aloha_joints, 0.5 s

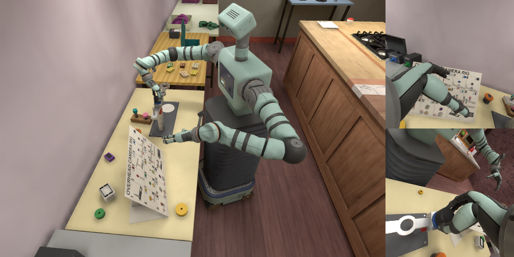R joints 66 53 -48 90 145 -104 -34, 459 -148 1028, 0 0 -100, -42 91 0, 36, tips 12 15 105, 18 64 105, 3 65 105. L joints 5 88 -2 131 72 -34 102, 442 251 1102, 25 -78 -57, -96 -29 -2, 81, tips 13 10 103, 18 -89 104, 3 -89 105. Torso joints 289. Base. Camera 540 883 1762, -20 -68 -70, -96 29 -1
[0.091, 1.541, -0.042, 2.294, 1.253, -0.585, 1.782, 1.00, 0.013, 0.010, 0.103, 0.018, -0.089, 0.104, 0.003, -0.089, 0.105, 1.154, 0.925, -0.843, 1.572, 2.537, -1.820, -0.597, 0.45, 0.012, 0.015, 0.105, 0.018, 0.064, 0.105, 0.003, 0.065, 0.105, 0.289, 0.000, 0.000, 0.000]

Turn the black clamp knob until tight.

[0.097, 1.537, -0.051, 2.291, 1.252, -0.586, 1.780, 1.00, 0.013, 0.010, 0.103, 0.018, -0.089, 0.104, 0.003, -0.089, 0.105, 1.050, 1.152, -0.859, 2.049, 1.697, -1.233, 0.539, 0.24, 0.015, 0.032, 0.101, 0.017, 0.052, 0.103, 0.003, 0.056, 0.104, 0.290, 0.000, 0.000, 0.000]
